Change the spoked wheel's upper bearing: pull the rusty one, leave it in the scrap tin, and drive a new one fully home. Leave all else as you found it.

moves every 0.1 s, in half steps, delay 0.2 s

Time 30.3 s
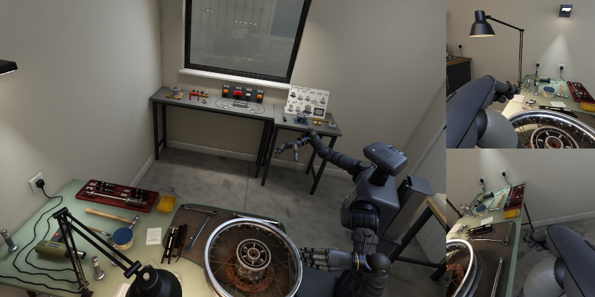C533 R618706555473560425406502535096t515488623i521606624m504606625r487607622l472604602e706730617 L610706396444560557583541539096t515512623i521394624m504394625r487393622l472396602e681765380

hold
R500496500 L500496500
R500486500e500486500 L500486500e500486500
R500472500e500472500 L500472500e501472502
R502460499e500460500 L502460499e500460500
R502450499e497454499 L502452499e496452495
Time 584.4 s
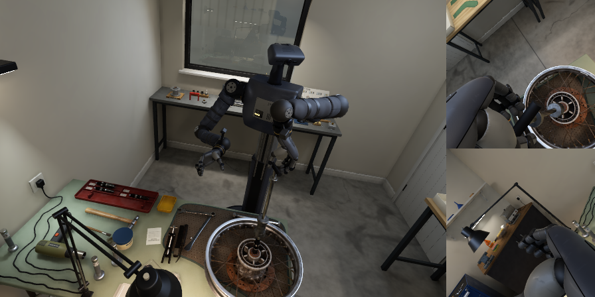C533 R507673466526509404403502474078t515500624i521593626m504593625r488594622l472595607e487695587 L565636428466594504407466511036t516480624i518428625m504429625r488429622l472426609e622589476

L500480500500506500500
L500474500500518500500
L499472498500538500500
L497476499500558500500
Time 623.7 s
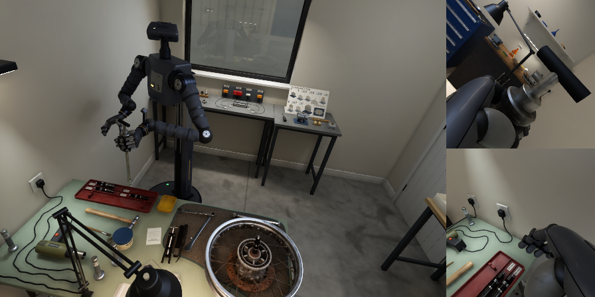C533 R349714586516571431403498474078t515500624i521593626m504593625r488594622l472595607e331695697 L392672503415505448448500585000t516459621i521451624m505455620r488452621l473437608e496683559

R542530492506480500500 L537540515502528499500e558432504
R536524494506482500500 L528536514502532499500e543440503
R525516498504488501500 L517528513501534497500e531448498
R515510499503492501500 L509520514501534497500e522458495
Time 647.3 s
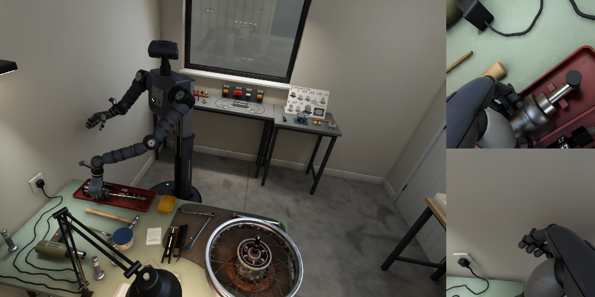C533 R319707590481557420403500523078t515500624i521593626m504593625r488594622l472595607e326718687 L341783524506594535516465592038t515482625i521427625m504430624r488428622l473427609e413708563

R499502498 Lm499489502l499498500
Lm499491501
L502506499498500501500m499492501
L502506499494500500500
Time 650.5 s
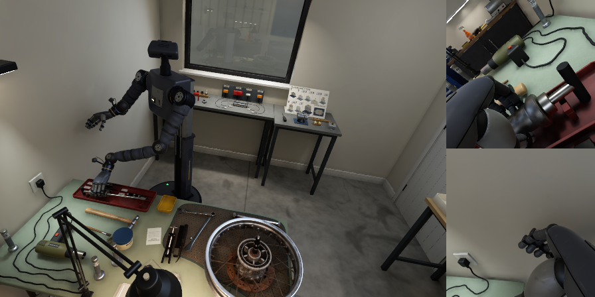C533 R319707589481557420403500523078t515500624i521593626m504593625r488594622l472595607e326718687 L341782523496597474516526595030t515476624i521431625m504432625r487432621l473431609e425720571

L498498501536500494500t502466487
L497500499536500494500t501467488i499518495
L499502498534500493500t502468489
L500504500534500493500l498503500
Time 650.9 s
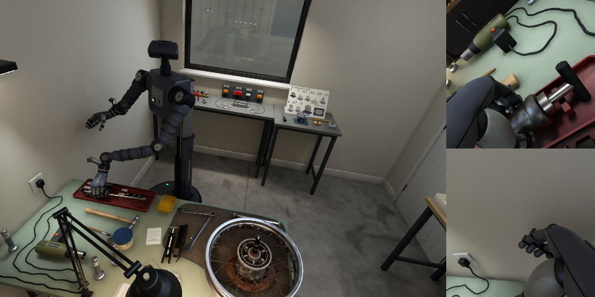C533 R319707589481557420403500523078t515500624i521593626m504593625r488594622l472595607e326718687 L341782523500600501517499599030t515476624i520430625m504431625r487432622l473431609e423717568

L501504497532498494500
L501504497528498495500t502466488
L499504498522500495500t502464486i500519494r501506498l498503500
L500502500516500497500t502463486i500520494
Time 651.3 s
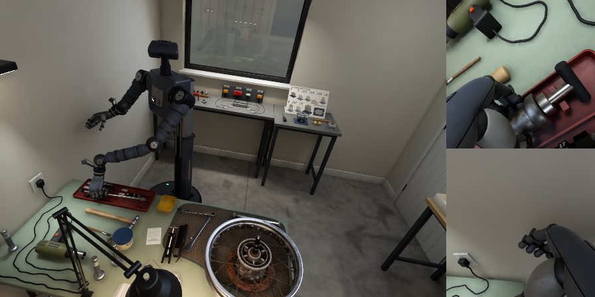C533 R319707589481557420403500523078t515500624i521593626m504593625r488594622l472595607e326718687 L341783523504597526517474595031t515477624i520431625m504431625r487432622l473432609e417712565

Lt502462485
L503504501506498498500
hold
hold
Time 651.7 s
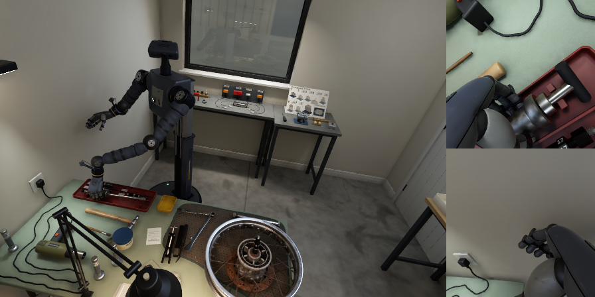C533 R319707590481557420403500523078t515500624i521593626m504593625r488594622l472595607e326718687 L341783524505594534516465592030t515477624i521431625m504432625r488432622l473432610e413708564

Lt501471491i500515496m500506498r500504499l498501500
Lt500490498i500505499m500502499r500501500l499500500
Lt500501500i500499500m500499500r500499500l500499500
Lt500502500i500498500m500497500r500498500l500498500
L501498496500500500500t499502500i500497500m500496500r500496500l500496500
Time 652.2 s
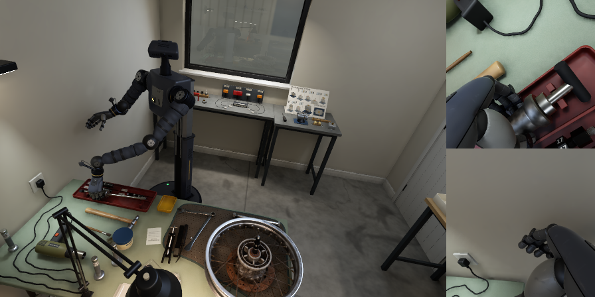C533 R319707590481557420403500523078t515500624i521593626m504593625r488594622l472595607e326718687 L341783524506593535516464592032t515478625i521430625m504432625r487432622l473432610e413708564

Lt500503500i500496500m500495500r500495500l500495500
Lt500506500i500493500m500491500r500493500l499490500
Lt500504499i500496500m500489499
Lt500501499i500499500m500488499l500495500
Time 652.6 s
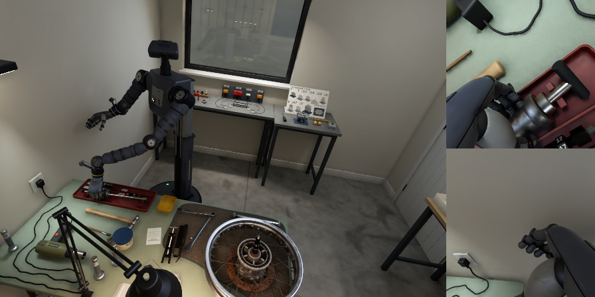C533 R319707590481557420403500523078t515500624i521593626m504593625r488594622l472595607e326718687 L341783525506593535516464592038t515481625i521426625m504431625r487427622l473428610e413708564

Lm500487500
Lt500498500m500488500
L501500489494500502500i500501500m500488500
L501500491488500502500
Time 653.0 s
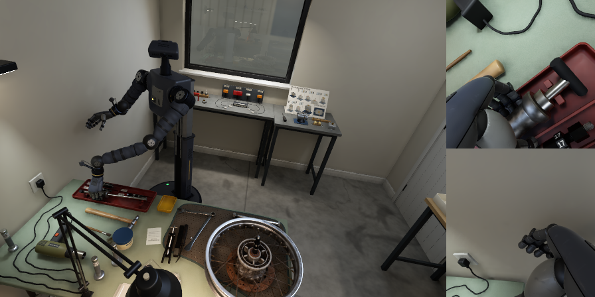C533 R319707590481557420403500523078t515500624i521593626m504593625r488594622l472595607e326718687 L341783525506593535516464592044t515484624i521423625m504426624r487423622l473421610e413708564

L502500493480500502500m500488501
L501500497470500504500i500503500e531524504
L501498497462500506500
L503500503458502508500i500504499m500495500
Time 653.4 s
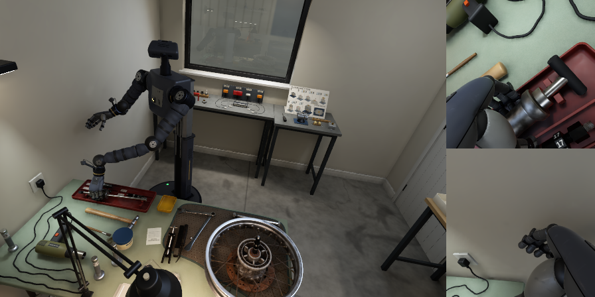C533 R319707590481557420403500523078t515500624i521593626m504593625r488594622l472595607e326718687 L341784524504597525516475596046t515483624i521422626m504422625r487423622l473421610e416711565

L503500508456502508500m500499500
L503502508456500508500m500506500
L501502508460500507500m500509500
L498500507468500506500m500508500
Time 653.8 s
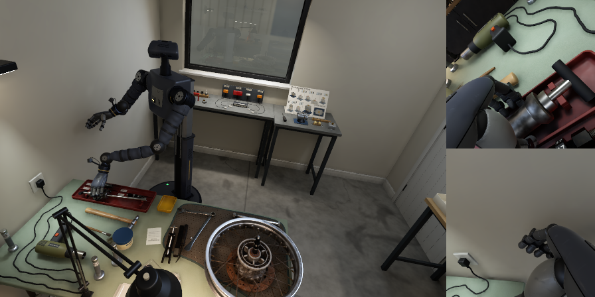C533 R319707589481557420403500523078t515500624i521593626m504593625r488594622l472595607e326718687 L341784524499600493517507598048t515483624i521425625m504414625r487423622l473421610e423717568

L499504504478500503500i499500500
L501508502485500501500t501497500m500503500r500505500l499502500
L502510499492500501500t501489500i500499500m500510500r500512500l499510500
Lm500512500
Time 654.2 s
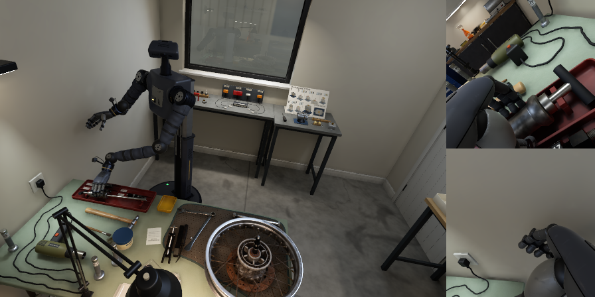C533 R319707590481557420403500523078t515500624i521593626m504593625r488594622l472595607e326718687 L341783524495596472516529594043t514482624i521425625m504423625r487423622l473421610e424720571

Lt501499500i500502500m500499500r500501500l500503499
Lt502482495i500512499m500502498
Lt504463485i499522495m501507496
L500500500t505457479i499526493m501512496r501502499l500499500
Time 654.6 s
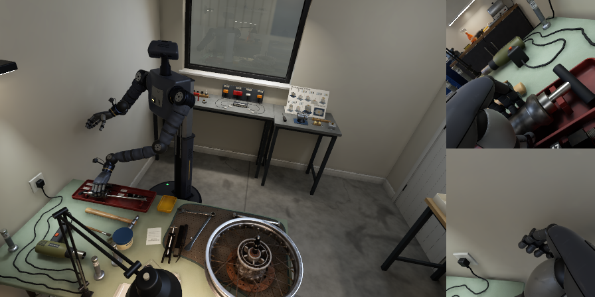C533 R319707589481557420403500523078t515500624i521593626m504593625r488594622l472595607e326718687 L341784524494595469516531594036t515477624i521425625m504427626r487430622l472429609e424720572

Li499526492m501513495r501507498
Lt504464484m500515496r501509497l500504500
L499498498504500501500t503469487i500524494m500513496r500508498
L501498497508498499500t504464484i500526493m500514496
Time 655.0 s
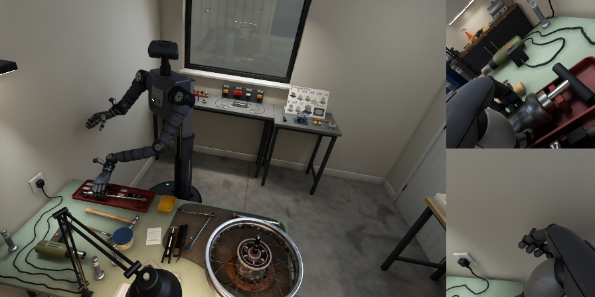C533 R319707590481557420403500523078t515500624i521593626m504593625r488594622l472595607e326718687 L341784524494595469516531594031t516472623i520425625m504427625r488429622l472427609e424720572

L501500497514498497500t505458479i500528491m501515495
L499500498520500496500t505456478i500528491r501508498l500503500
L499500496528500495500
L500500494532500494500
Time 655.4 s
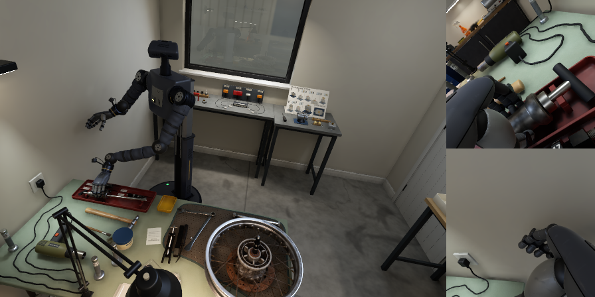C533 R319707590481557420403500523078t515500624i521593626m504593625r488594622l472595607e326718687 L341784524496597477516523596031t515474623i520427625m504428625r487430622l472430609e424720571

L501502496534500493500
L501502496534498493500
L499502496534498493500
L499504496532500494500
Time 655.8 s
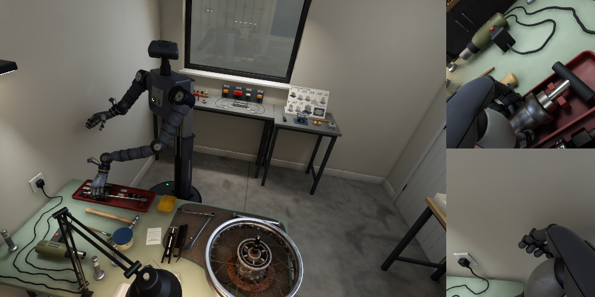C533 R319707590481557420403500523078t515500624i521593626m504593625r488594622l472595607e326718687 L341784523500600501517499599031t516474624i521427625m504428625r488430622l472432609e423717568

L499504498528500495500
L500504500524500496500l500500501
L500504500518500496500
L499504503511500496500t503465486i500521495m500511497r500505499l500499500
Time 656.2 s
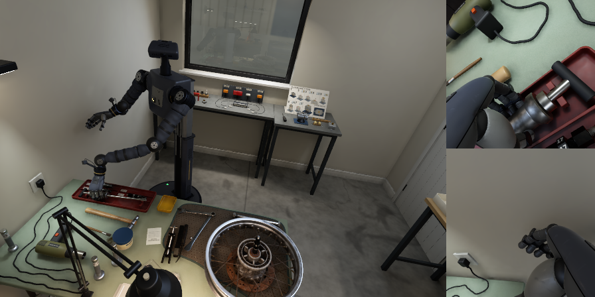C533 R319707590481557420403500523078t515500624i521593626m504593625r488594622l472595607e326718687 L341783523503598521517479596031t516474624i521427625m504428625r488430622l473432609e418712565

L501506504508500497500t500487497i500507499m500503499r500501500l500500499
Lt500500499i500499500m500499500r500499500
Lt500501499i500497500m500497500r500497500l500498500
Lt500503500i500497500m500496500r500497500l500496500
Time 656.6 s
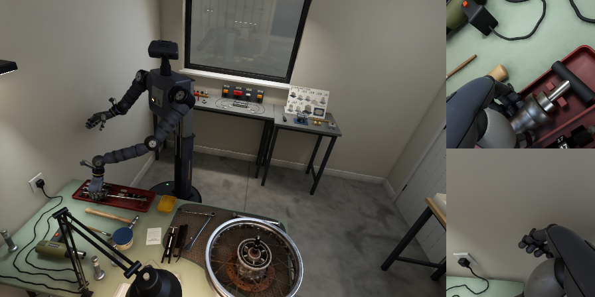C533 R319707590481557420403500523078t515500624i521593626m504593625r488594622l472595607e326718687 L341783523504595529517470594033t515475624i521427625m504429625r487430622l473432609e415710564

Li500498500m500496500r500497500
Lt500502500
L508506499497500499500m500497500
L516506497494500500500m501496501
